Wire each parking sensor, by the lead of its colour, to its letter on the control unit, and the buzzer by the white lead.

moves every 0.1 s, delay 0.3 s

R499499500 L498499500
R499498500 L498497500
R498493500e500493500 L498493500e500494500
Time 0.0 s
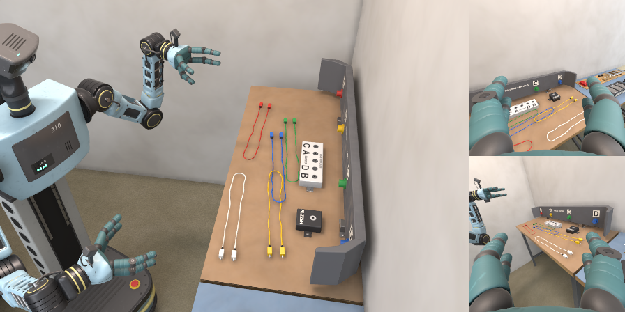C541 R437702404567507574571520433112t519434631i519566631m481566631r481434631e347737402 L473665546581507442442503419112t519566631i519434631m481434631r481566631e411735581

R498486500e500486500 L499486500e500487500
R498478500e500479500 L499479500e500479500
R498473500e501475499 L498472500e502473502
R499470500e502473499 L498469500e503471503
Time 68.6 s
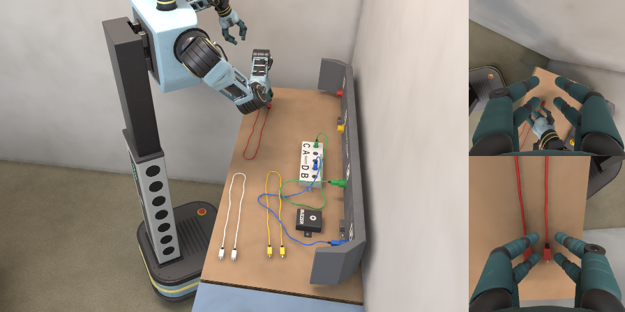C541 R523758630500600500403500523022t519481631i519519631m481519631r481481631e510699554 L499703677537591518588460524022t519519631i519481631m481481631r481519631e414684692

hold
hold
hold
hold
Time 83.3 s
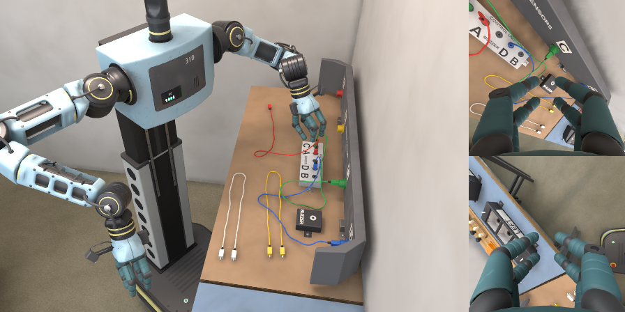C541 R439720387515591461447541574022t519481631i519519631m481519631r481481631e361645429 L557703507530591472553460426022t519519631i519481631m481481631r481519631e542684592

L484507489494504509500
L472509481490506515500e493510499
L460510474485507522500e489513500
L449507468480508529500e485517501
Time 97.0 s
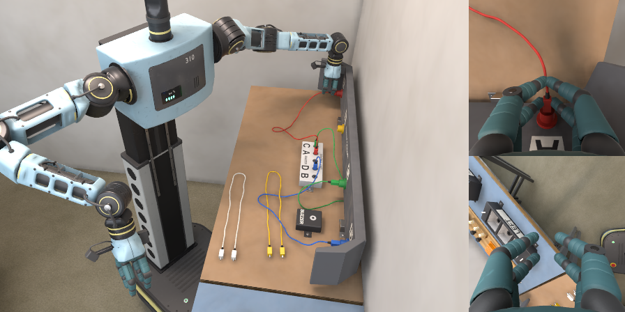C541 R439720387515591461447541574022t519481631i519519631m481519631r481481631e361645429 L595744633496600500516500599000t519504630i519495632m481490631r481512631e524677616

L498499500
L497499500
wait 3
Lt500469476i500545454m500544461r500455461
L498499500t500485490i500527479m500528482r500471482
L498498500t500506499i500498496m500502497r500496497
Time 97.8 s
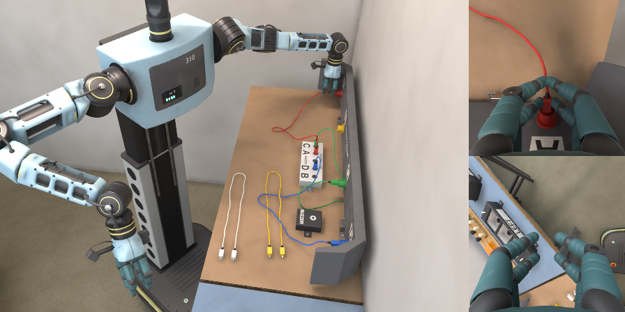C541 R440720387515591461447541574022t519481631i519519631m481519631r481481631e361645429 L595744633496600500516500599000t519505630i519495632m481490631r481512631e524677617

L498497500t500514501i500486499m500492500r500507500
L497491500t500515501i500483500m500491500r500507500
L496485499499502499500i500482501m500491501r500507501
L492482495497506495500t500504501i500491501m500495501r500503501
L488481490494511491500i500499500m500499500
L482482479493515488500t500499500m500501500r500499500
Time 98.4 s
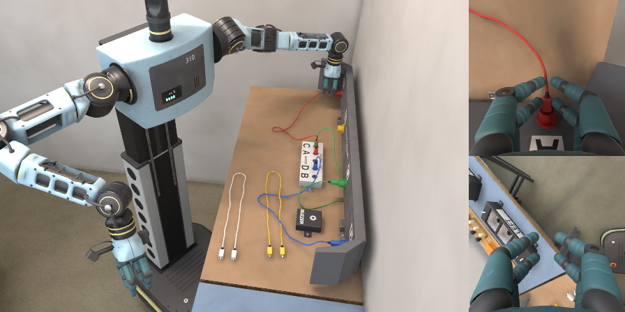C541 R439720387515591461446541574022t519481631i519519631m481519631r481481631e361645429 L595742633496600500516500599018t519518631i519484630m481483630r481518631e523676617

L478484467493517486500
L474487454494517486500
L472490445494517487500
L471493439495516489500
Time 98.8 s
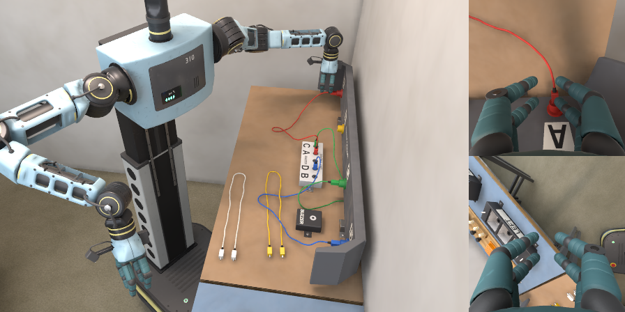C541 R439720387515591461447541574022t519481631i519519631m481519631r481481631e361645429 L591736628506600494530504595024t519520631i519480631m481480631r481520631e510681621

L471496436496515490500
L472498435496513491500
L472499435496512492500
L473500435497512493500
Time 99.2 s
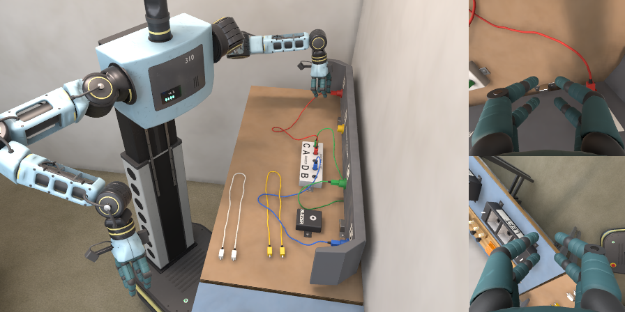C541 R439720387515591461447541574022t519481631i519519631m481519631r481481631e361645429 L582733609520597487548502587023t519519631i519480631m481481631r481519631e494687620

L474500434497511493500
L474501434498511494500
L474502434498511494500
L474503434499510495500
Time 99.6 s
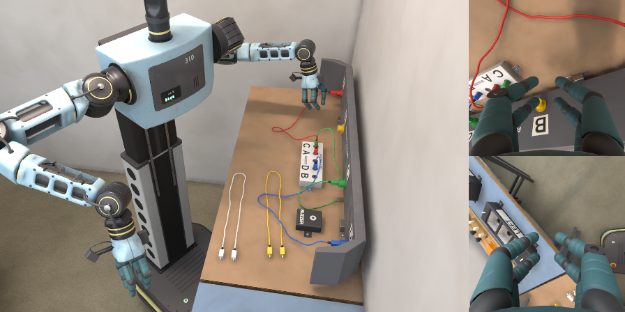C541 R439720387515591461447541574022t519481631i519519631m481519631r481481631e361645429 L573732586528594481561498579023t519519631i519480631m481481631r481519631e485690618

L475503434499510495500
L475503434499510496500
L475503434499510497500
L475504434499510497500e524517484
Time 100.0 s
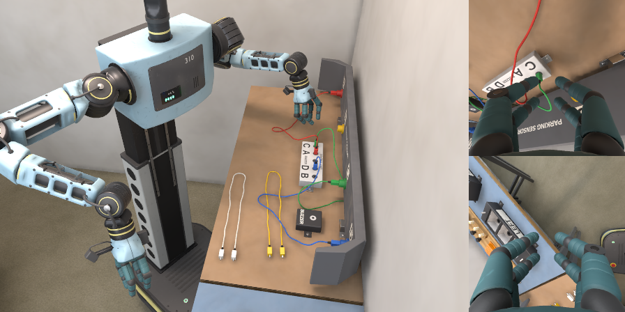C541 R439720387515591461447541574022t519481631i519519631m481519631r481481631e361645429 L565733562532592478569493572023t519519631i519480631m481481631r481519631e484693615

L476504435500510497500e527520479
L476504434500510497500e529522472
L476505435501510498500e530523466
L476506435501511498500e528524459
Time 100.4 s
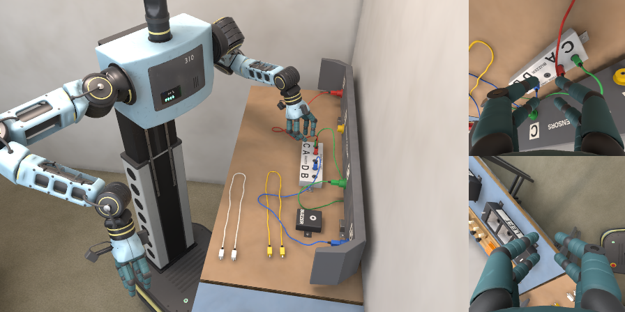C541 R439720387515591461447541574022t519481631i519519631m481519631r481481631e361645429 L558734542533591475576490564023t519519631i519480631m481481631r481519631e490696613

L476506435501511498500e525524454
L476506434501511499500e521523449
L476506434501511499500e516520445
L476507434501512500500e512516443
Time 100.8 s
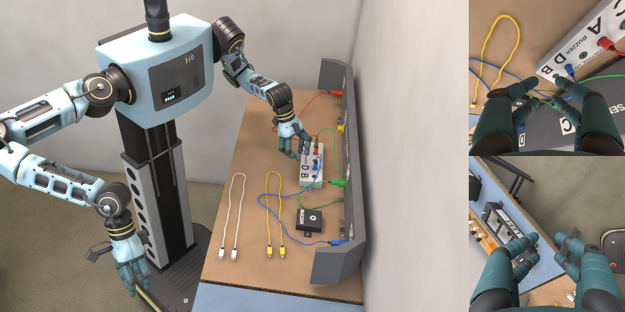C541 R439721387515591461447541574022t519481631i519519631m481519631r481481631e361645429 L549736516533590472583486554023t519519631i519480631m481481631r481519631e502707597

L477508435501512500500e510512443
L478508435501513500500e508507442
L478509435502514501500e506503442
L479511435502515501500
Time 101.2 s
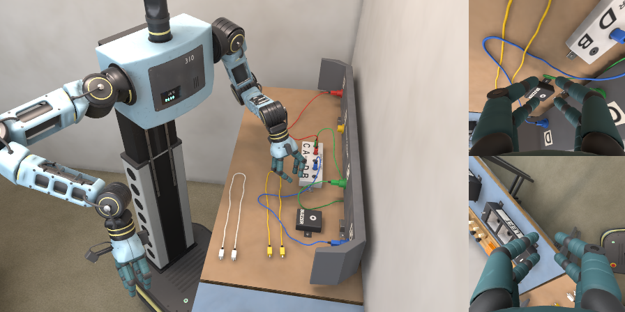C541 R439721387515591461447541574022t519481631i519519631m481519631r481481631e361645429 L541739492530590470589484542023t519519631i519480631m481481631r481519631e507713577

L480513436502517502500
L483514442502518502500
L487515450502519503500
L492514464502517503500
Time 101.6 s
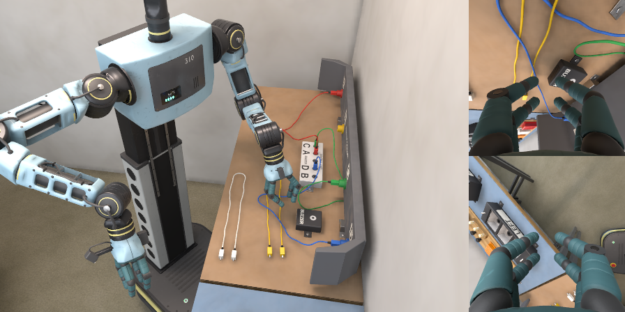C541 R439721387515591461447541574022t519481631i519519631m481519631r481481631e361645429 L534743469525592469595484527023t519519631i519480631m481481631r481519631e510713557

L497512477501515503500
L499507489500510502500
hold
hold
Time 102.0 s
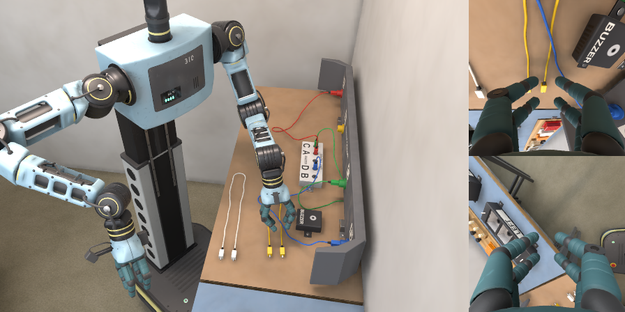C541 R439721387515591461447541574022t519481631i519519631m481519631r481481631e361645429 L530748452515594468599486506023t519519631i519480631m481481631r481519631e512710544

hold
hold
hold
L501500501
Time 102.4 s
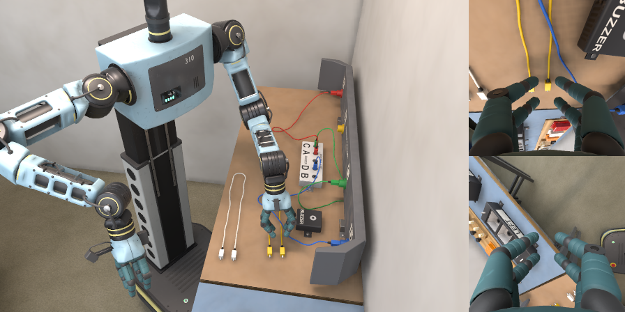C541 R439721387515591461447541574022t519481631i519519631m481519631r481481631e361645429 L530750450511594467599488499023t519519631i519480631m481481631r481519631e513709544

L502501502
hold
hold
L501499502
hold
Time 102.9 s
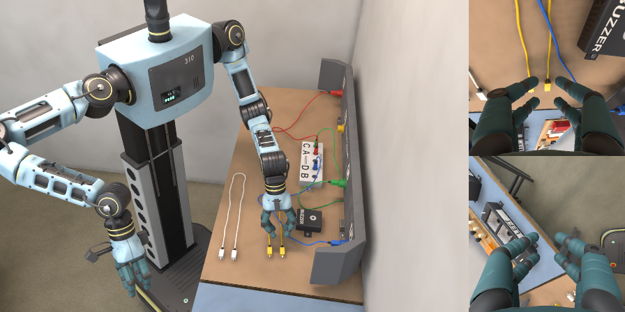C541 R439721387515591461447541574022t519481631i519519631m481519631r481481631e361645429 L531750450511594467599488499023t519519631i519480631m481481631r481519631e513709544

hold
L500499500504500502500
L501500499510500503500
L502503496516500505500
L503507493519500506500
L504512491520500507500
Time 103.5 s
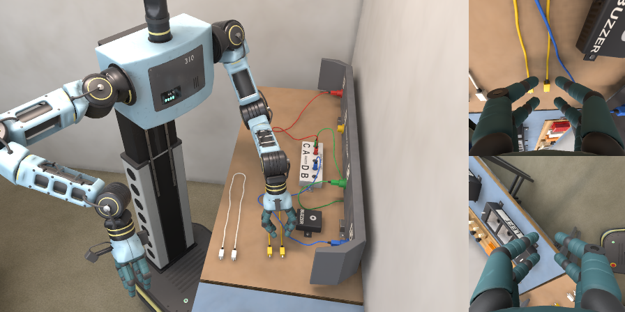C541 R439721387515591461447541574022t519481631i519519631m481519631r481481631e361645429 L531750450510595469599489499023t519519631i519480631m481481631r481519631e514708541

L504515491518501506500
L503518493513501504500
L502519497
L501516500
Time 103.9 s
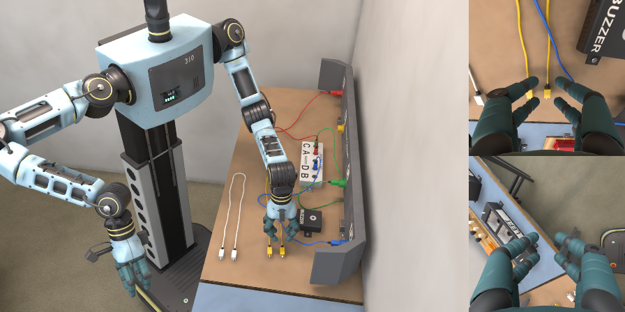C541 R439721387515591461447541574022t519481631i519519631m481519631r481481631e361645429 L532754448502600491600497497023t519519631i519480631m481481631r481519631e515699526

L500511501
L500506501
hold
hold
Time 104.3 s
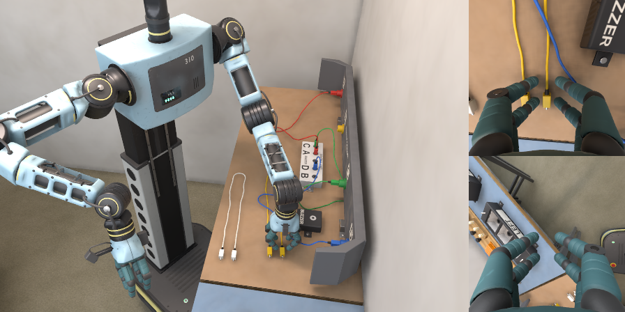C541 R439721387515591461447541574022t519481631i519519631m481519631r481481631e361645429 L533760446500600500600500496023t519519631i519480631m481481631r481519631e515694520

hold
hold
Lt500495500i500504500m500504500r500495500
L500500503
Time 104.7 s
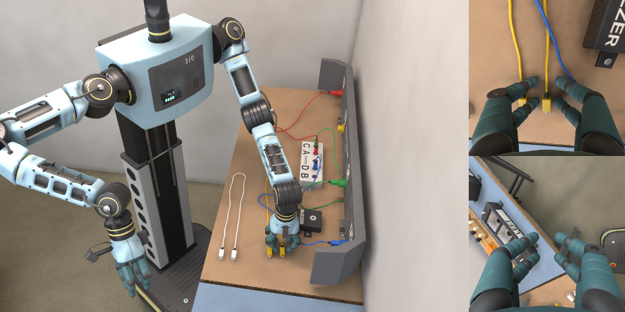C541 R439721387515591461447541574022t519481631i519519631m481519631r481481631e361645429 L533761446500600500600500496023t519519631i519480631m481481631r481519631e515694520

L500500502m500504500r500495500
L500500501t500495500i500504500m500504500r500495500
L500499500t500495500i500504500m500504500r500495500
Lt500495500i500504500m500504500r500495500
Lt500495500i500504501m500499500r500500499
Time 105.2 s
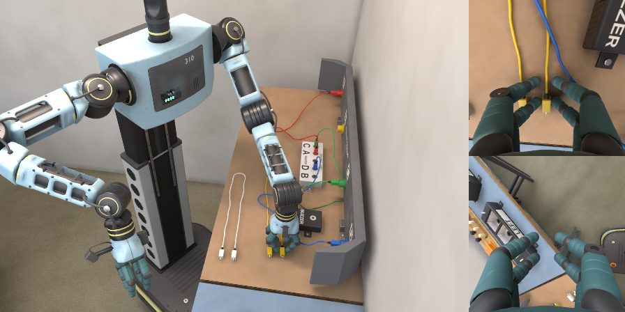C541 R439721387515591461447541574022t519481631i519519631m481519631r481481631e361645429 L533761446500600500600500496014t519514631i519484631m481485631r481514631e515695520

L500500501t500495500i500504500r500500499
Lt500495500i500504500
Lt500495500i500505500
Lt500495500i500505500
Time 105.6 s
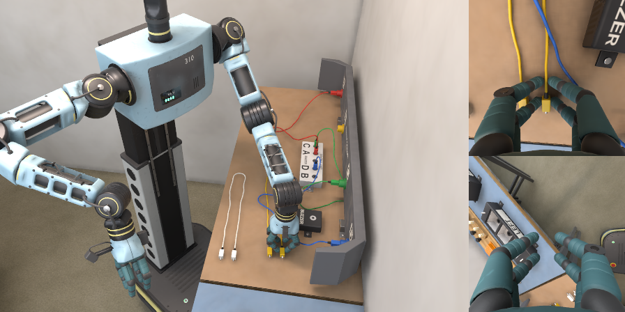C541 R439721387515591461447541574022t519481631i519519631m481519631r481481631e361645429 L533761446500600500600500496003t519508631i519489631m481485631r481513631e515694520

Lt500494500i500506500
Li500507499
L499497502t500485492i500522489m500520492r500481492
L499491502500501499500t500472480i500541469m500539475r500462475
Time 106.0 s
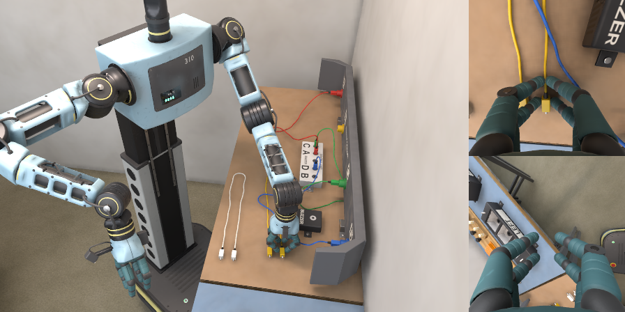C541 R439721387515591461447541574022t519481631i519519631m481519631r481481631e361645429 L533761446500600500600500496000t519505632i519490632m481484631r481513631e515694520

L502481504499507494500t500462467i500551447m500549455r500452455
L505471510499517485500
L508466521499525476500t500465470i500548449
L512465533501530471500
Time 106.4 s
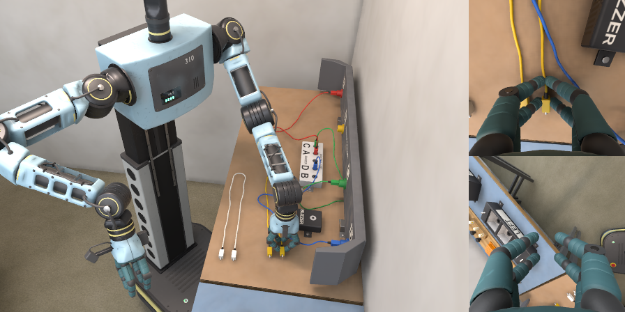C541 R439721387515591461447541574022t519481631i519519631m481519631r481481631e361645429 L533758446502600500600498494000t519502631i519492632m481487631r481510630e515695521

L515467544504532469500e523517548
L518470553507531469500i500548450
L520474558510529469500
L522477562512526470500
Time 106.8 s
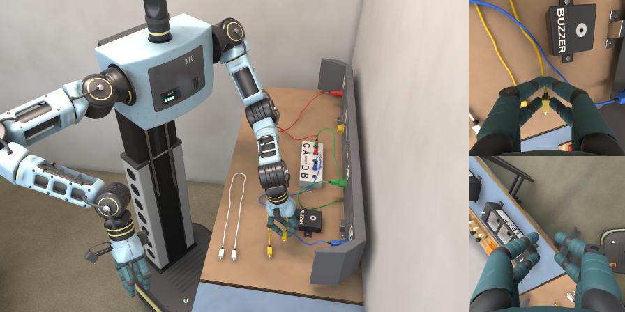C541 R439721387515591461447541574022t519481631i519519631m481519631r481481631e361645429 L538746455533594494587467462000t519502631i519492632m481487631r481510630e521702535

L523481563514524470500
L524484564516522471500
L525488565518520470500
L526491565520518468500
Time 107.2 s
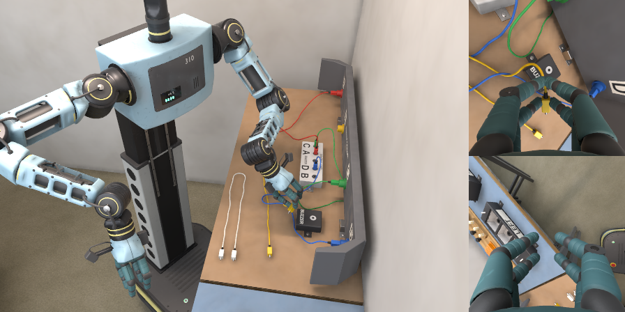C541 R439721387515591461447541574022t519481631i519519631m481519631r481481631e361645429 L545737476562577489552448432000t519502630i519492632m481487631r481510630e532701555

L526496564522517467500
L526501560524515465500
L524506552524513466500
L520510540523509469500
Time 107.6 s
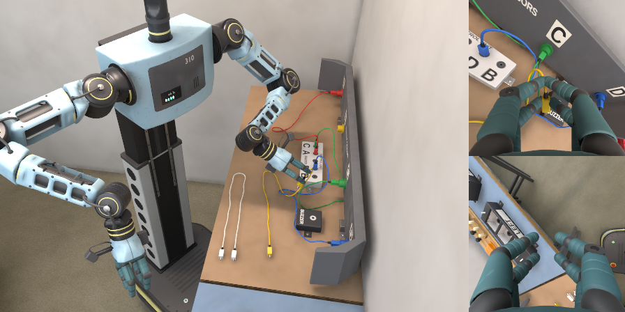C541 R439721387515591461447541574022t519481631i519519631m481519631r481481631e361645429 L554733498584552486514454412000t519502630i519492632m481487631r481510630e541693574

L516512528520506473500
L512514517518504477500
L509514510515503480500
L506513505512501484500
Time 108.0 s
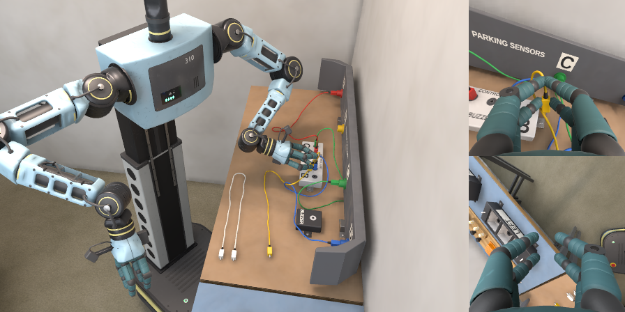C541 R439720387515591461447541574022t519481631i519519631m481519631r481481631e361645429 L562735513597521485489481403000t519502630i519492632m481487631r481510630e542690581

L504510502508501489500
hold
L500502501502500498500
hold
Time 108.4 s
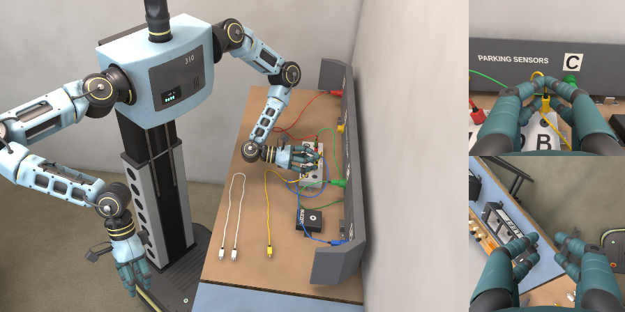C541 R439721387515591461447541574022t519481631i519519631m481519631r481481631e361645429 L565739515599503484484500401000t519502630i519492632m481487631r481510630e540693578

hold
hold
L503506495499500499500
L506512491498500498500
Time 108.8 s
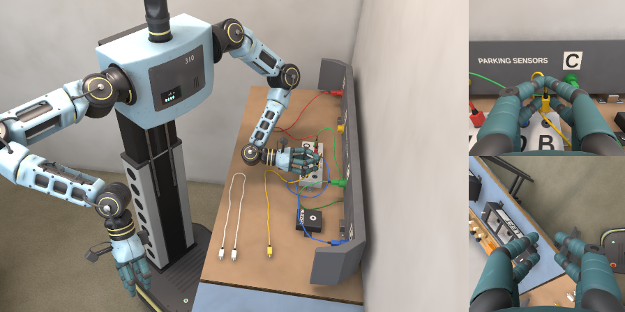C541 R439721387515591461447541574022t519481631i519519631m481519631r481481631e361645429 L565740515599501484484502401000t519502630i519492632m481487631r481510630e540693578

L505514491
L503512496499500499500
L500508499
L499505502
L495503506
